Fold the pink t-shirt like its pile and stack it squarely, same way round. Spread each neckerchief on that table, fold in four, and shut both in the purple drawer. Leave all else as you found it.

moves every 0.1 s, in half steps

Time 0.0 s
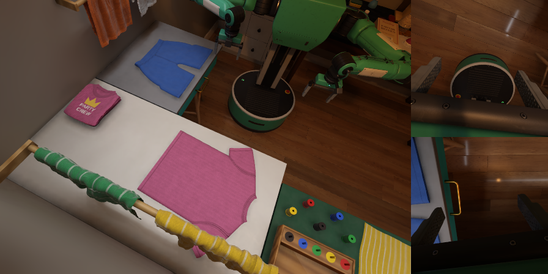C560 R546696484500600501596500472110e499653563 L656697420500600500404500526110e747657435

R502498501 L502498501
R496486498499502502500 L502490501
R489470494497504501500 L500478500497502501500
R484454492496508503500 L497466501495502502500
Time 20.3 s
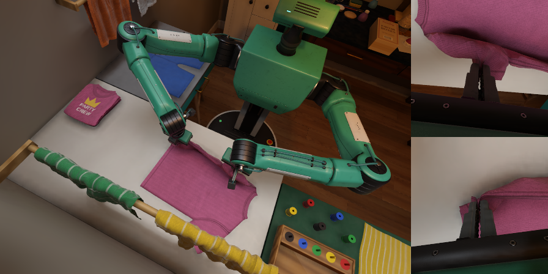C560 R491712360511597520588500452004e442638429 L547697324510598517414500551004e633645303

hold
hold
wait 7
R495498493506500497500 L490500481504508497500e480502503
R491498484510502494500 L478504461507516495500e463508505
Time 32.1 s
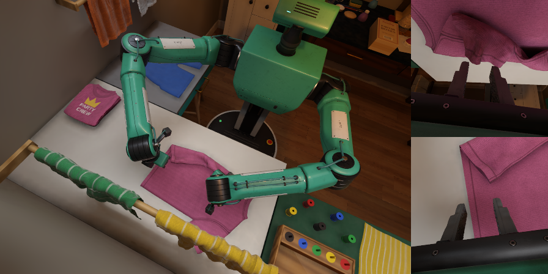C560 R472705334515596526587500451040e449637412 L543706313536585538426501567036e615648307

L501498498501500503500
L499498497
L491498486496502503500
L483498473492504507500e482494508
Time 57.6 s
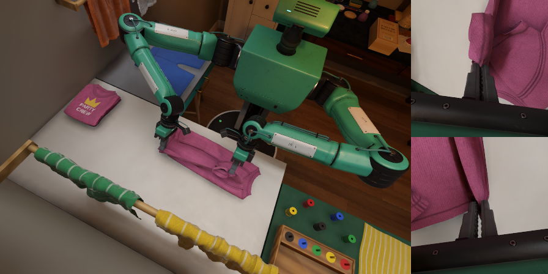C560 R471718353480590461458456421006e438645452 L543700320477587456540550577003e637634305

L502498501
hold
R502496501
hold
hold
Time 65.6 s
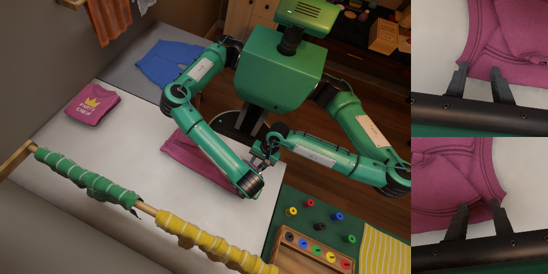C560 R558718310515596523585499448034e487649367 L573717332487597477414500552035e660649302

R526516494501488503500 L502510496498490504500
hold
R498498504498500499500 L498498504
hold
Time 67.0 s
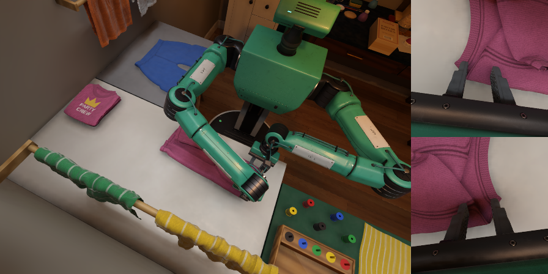C560 R560720310513596524587501451034e491650365 L573718332486596477413500549035e660650301

R502518508504500505500 L502520501
R503518506503500506500 L502518501501500503500
R502512505 L499510502
hold
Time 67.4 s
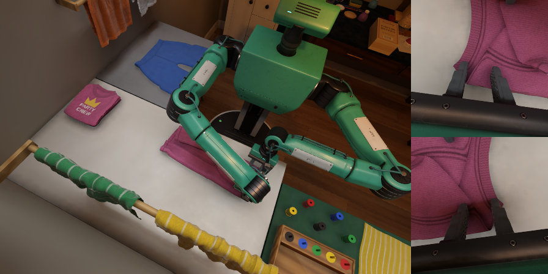C560 R560724311509596526587505451034e494651364 L573722331484596477413497549035e661653301

hold
hold
hold
R499500502 L499500502
R501502503 L499502502
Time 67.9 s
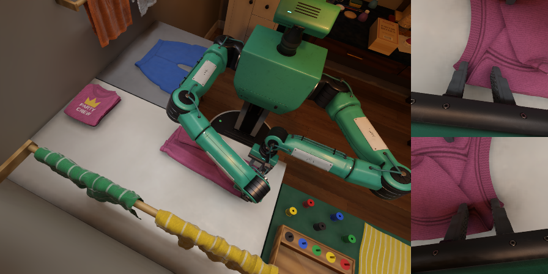C560 R560724311509596526587505451034e493651364 L573723332484596477413498549035e661653301

R500504504 L499504502
R500504504 L499504502
R500504504 L499504502
R500506504
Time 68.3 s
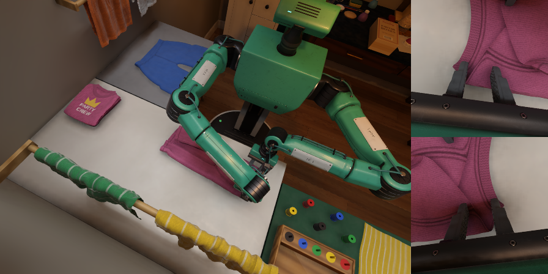C560 R560725311509596526587505451034e493651364 L573723332484596477413497549034e661654301

hold
L498504499
hold
hold
R498504504501500498497 L499504502500500500497
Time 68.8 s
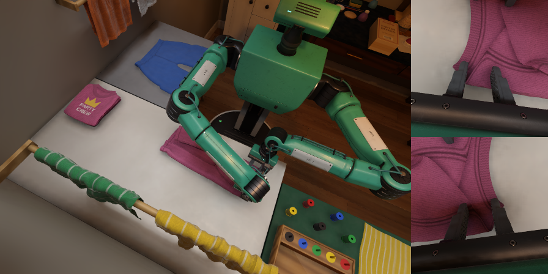C560 R560725311509596526587505451034e493652364 L573723331484596477413497549034e661654301

hold
R494504506500500500497 L495504504498498499497
hold
R497506505500500500497 L496504503500500500497
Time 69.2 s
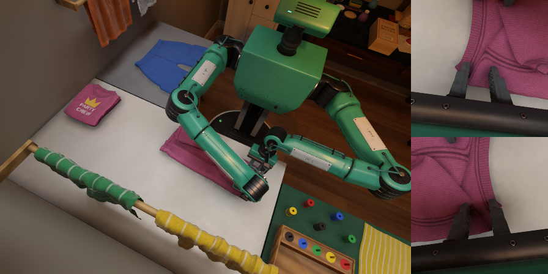C560 R560725311510596526587504451028e493652364 L572723332484596477413497549029e660654301

hold
L499504502500500500497
R501504503502500501497
R498504504 L499504502499500497497
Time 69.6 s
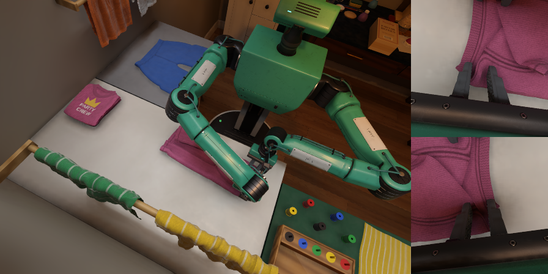C560 R560725311510596526587505451023e493652364 L572723332483596477413496549023e661654301

R494506506500498500497 L496504503
L495504504500500500497
R497504505501500498497 L498504504500500500500
L499504502499500497497
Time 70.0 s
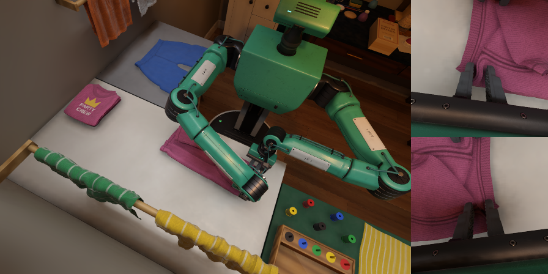C560 R559724312509596526587505451018e492652364 L571723332484596477413497549018e660654301

R499506502500500500497
L501504503500500500500
R498506504500500500497 L499504502500500500497
R494504506 L495504504
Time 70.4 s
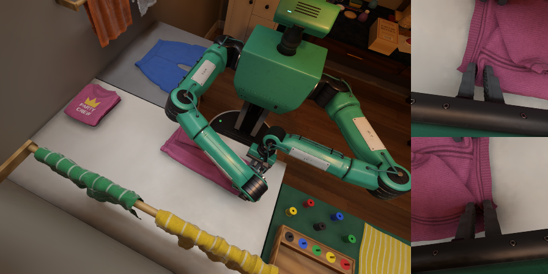C560 R559724312509596527587505451013e492652364 L571723332484596477413497549013e659654301

R494504506498500499497 L494504506500500500497
L495504504
R498506504500500500497 L498504504500500500497
L499504502
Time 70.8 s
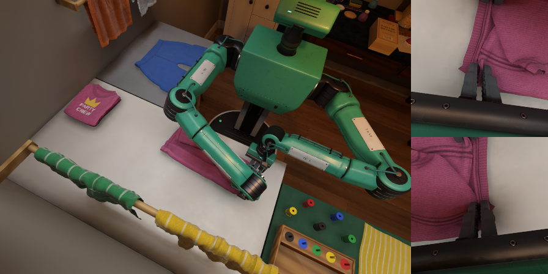C560 R558724312510596526587505451006e491651365 L570723333484596477413497549008e658654301

R498506504500500500497
hold
L499504502501500498497
hold
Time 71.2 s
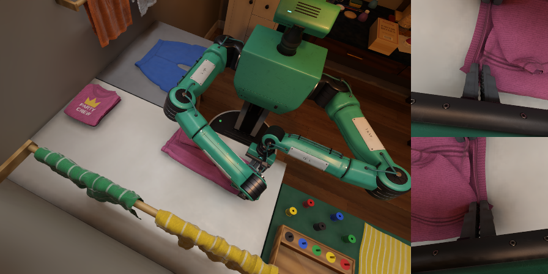C560 R558724312510596526587504451003e491651365 L570723333484596477413497549005e658654301

hold
R498506504500500500507
R498500504 L501498503
R498490504 L501488503498500499507
R499478502501500498500 L502476501
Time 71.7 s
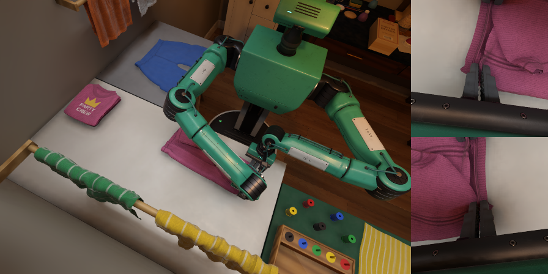C560 R558724312510596526587504451004e491651365 L570722333484596477413497549005e658654301

R501468503499500497500 L501468503
R503464504 L501466503501500498500
R504462502499500497500 L502464501499500497500
R502462501499498497500 L503464499499500497500
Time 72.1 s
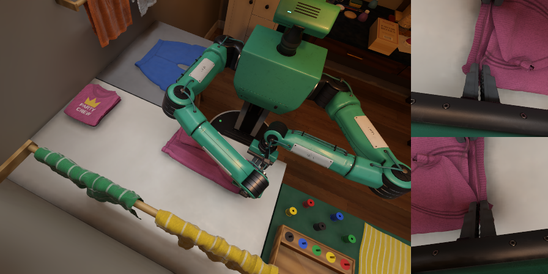C560 R558717312511596526587503451004e490648366 L571715333485596477413498549005e659650301

R502462501497498496500 L502462501499500497500
R504460500497500496500 L503460499497500496500e503470504
R504458500497500496500 L504458500497500496500
R503464499497500496500 L504466500497500496500
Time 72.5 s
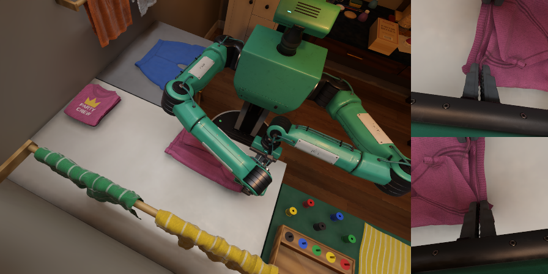C560 R559708312514596524587500451004e489644367 L571706332487596476413501549005e659643302

R502482501 L502482501
hold
hold
hold
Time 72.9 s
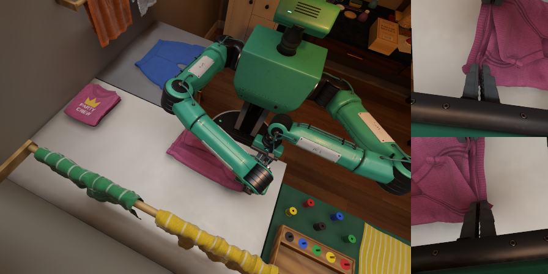C560 R559706312515596524587499451004e489644367 L572704332488596475413502549005e659642303

hold
R504474500499500497500 L503478499499500497500
R508454498498502495500e502478505 L506458497
R508448498497502494500e502476505 L508450498497500496500
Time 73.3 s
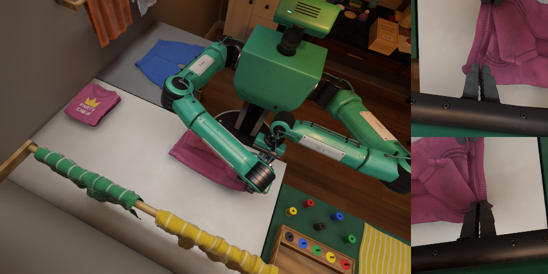C560 R560700311517596523587496451004e489641368 L573699331489596475413503549005e660640303

R508454498496500495500 L510454498497500494500
R506456497496500495500 L506460497497500494500
R505460498497500494500 L504462497497500494500
R504464500497500494500 L503464499496500495500
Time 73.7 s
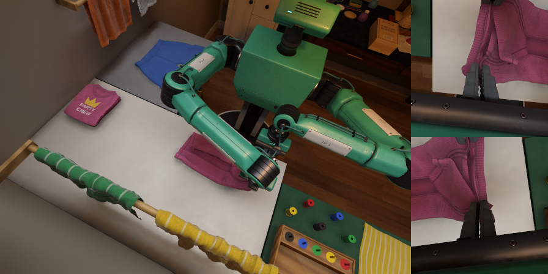C560 R562691310521596520587491451004e489637369 L574690330494596472413508549005e660634305

R504466502 L504464502496500495500
R504466502497500496500 L504466502498500495500
R504468502498500495500 L502470501497500496500
R502472501498500495500 L500474500497500496500e496480507
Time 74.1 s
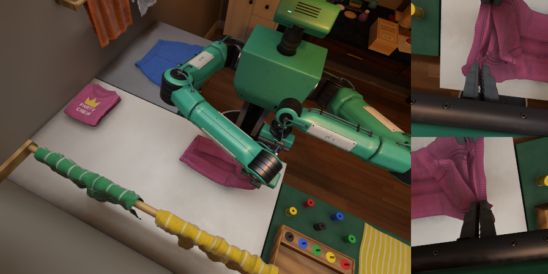C560 R563684310524595519586488451004e488635370 L575683330496595471414512549005e660630306

R499476502497500496500 L500474500497500496500
R499478502 L501476503497500496500
R501478503499500497500 L501480503497500496500
L499486502
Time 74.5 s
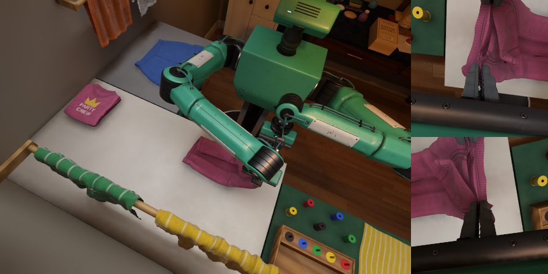C560 R563680310526595518586485451004e488634371 L575679330499595469414515549005e659626308

R499494502498500499500 L499494502
hold
hold
hold
hold
hold
hold
L501498503
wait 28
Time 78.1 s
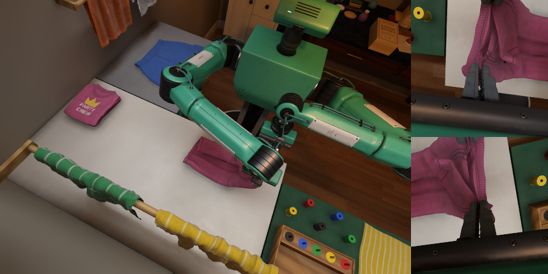C560 R563680310526595517586485451004e488634371 L575679330499595469414515549005e659626308

R487502511497500496500 L487500511497500496500
R474504520495500493500 L474504520495500493500
R462504525494500490500 L462506525494500490500
R461506527494500490500e449512532 L461506527494500490500
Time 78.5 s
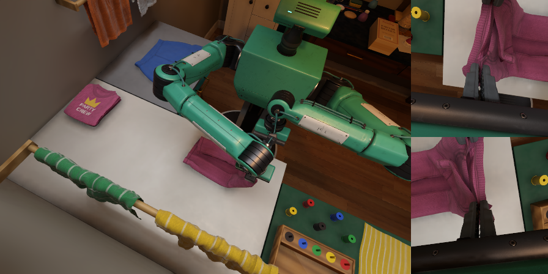C560 R558681313530594514585480452004e480636375 L570680333503594467415520548005e649624308

R461508527496500491500e450514534 L461508527494500490500
R460510528495500488500e446522537 L459510530494500490500
R457512529493500487500 L456510531492500489500e420478523
R453512529493500487500 L454512530492500489500e421460537
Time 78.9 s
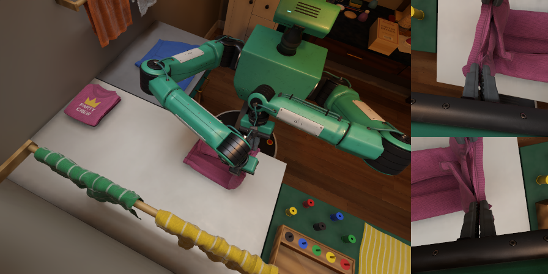C560 R549683318538592510583471453004e468639384 L561682339511592462417529547005e632620312

R452514531493498487500 L452514531492500489500e418466540
R451516533493498487500 L451514533493500487500
R449518532491500486500 L450518530491500486500e411514527
R448520529492500485500 L449522532491502486500e411526527
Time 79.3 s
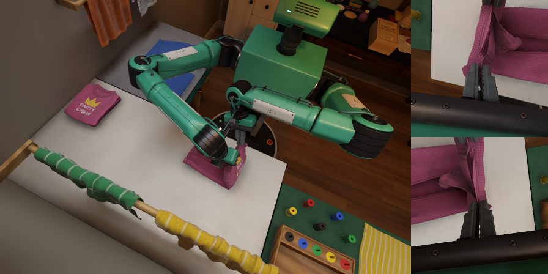C560 R538687325547588505580460455004e456646396 L550686345520588457420540545005e613616320

R450520530494500486500 L451522533491502486500e415522532
R453522529493500487500 L452522531491500486500
R457526529492500489500 L458524528492500489500
R460528524494500490500 L462528525494500490500
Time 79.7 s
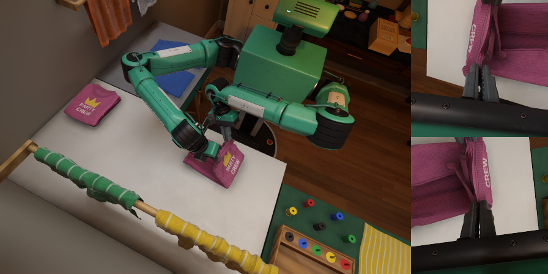C560 R526693332556583500575449458004e447655409 L539691352529583452425551542005e595620328

R464528521494500490500 L465530522494500490500
R468532522496500491500 L468532522495500493500
R472534519496500491500e484526539 L472534519495500493500
R474534515495500493500e486524535 L473534517495500493500
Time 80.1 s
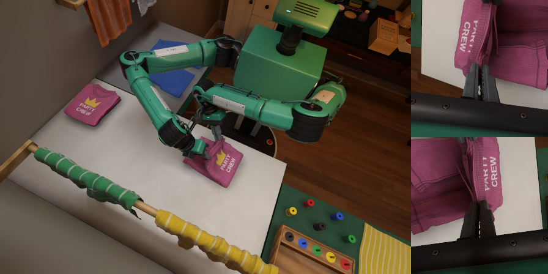C560 R519700336562578497571442460003e442661420 L531698356535578449429558540005e583625335

R476534515497500494500e488524535 L476536515497502494500
R481534515498500495500e491526529 L481534515497502496500
R484530512497500496500e492518523 L484530512497500496500
R487528511497500496500 L487528511497500496500e476538512
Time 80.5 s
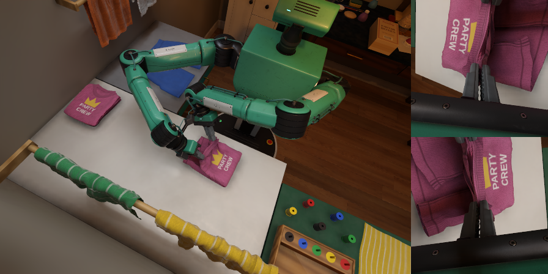C560 R514706338565576495569438461003e440666426 L526705359538576447431561539005e576631340

R493516505 L494516506e485528503
hold
hold
hold
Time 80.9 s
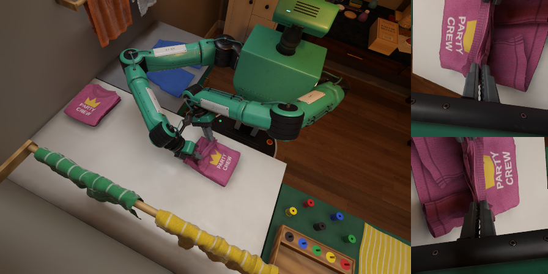C560 R513710339566575495568437462003e439666427 L525709360539575446432563538005e574635340

hold
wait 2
L504498500
R504498500
hold
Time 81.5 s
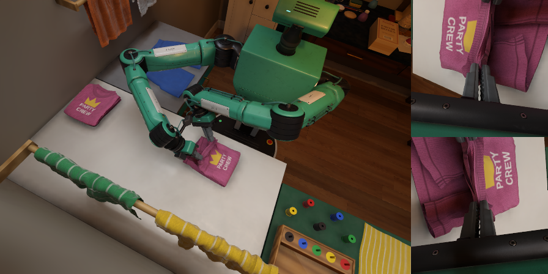C560 R513710339566575495568437462003e440666427 L525709360539575446432563538005e574635340

hold
hold
R498502504501500503500 L498502504501500503500
R492508507502500505500 L493508505503500504500
R489512508503500506500 L489514508503500506500
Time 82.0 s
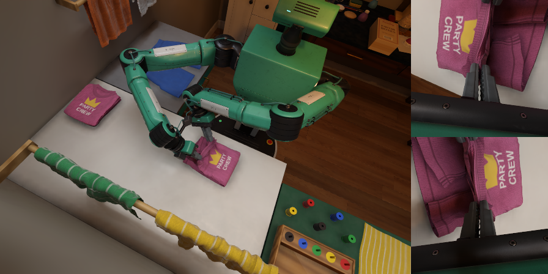C560 R511711340564576495569439461003e439666428 L523710361537576447431561539005e574635340

R488514510502500508500 L488516510505500507500
R486516509504500509500 L488514510504500509500
R486514509504500509500 L489514508504500509500
R490512506505500507500 L489514508505500507500
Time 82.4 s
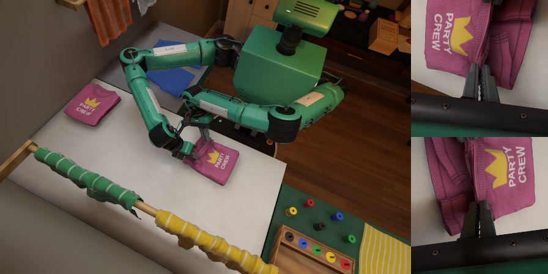C560 R508715342560580498573445459003e439666428 L520714362533580450428555541005e573638340

R492510507503500506500 L492512507503500506500
R495506504 L497506505
L501500503
hold
hold
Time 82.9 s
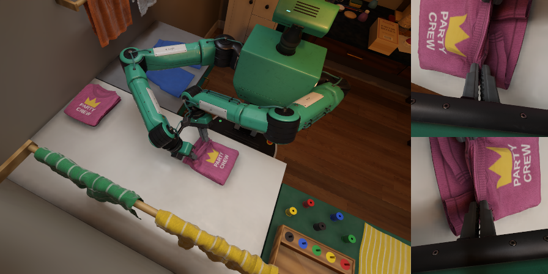C560 R507716342558581499574447459003e439666428 L519715363531581451426553542005e573639340

R504498502502500501525 L502498501502500501524
R502498501501500503500
R502500501501500503500 L501500503503498504500
R498500504503500506500 L497500505503498506500
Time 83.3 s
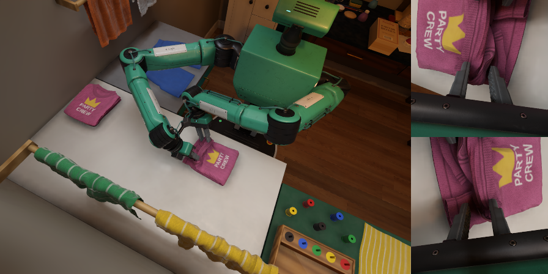C560 R507716343557582499574448458028e439666428 L519715363530582452426552542029e573639339

R490502506507500513500 L489502508507500513500
R483504511510500519500 L483504511510500519500
R478504516513500523500 L478504516513500523500
R474502518514500525500 L474504518514500525500
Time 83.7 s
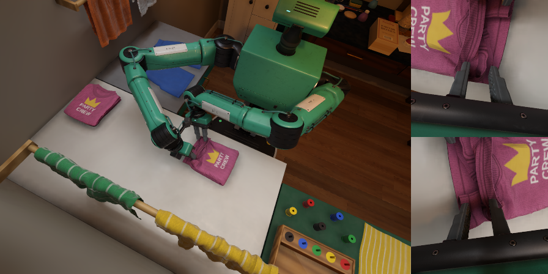C560 R502718345544589507581463454028e440663426 L514716366518589459419537545029e576640336

R473500517514500525500 L474502518514500525500
R473498517513500523500 L473500517513500523500
R474498518513500523500 L473496517513500523500
R474496518511500522500 L474494518511500522500e511504488
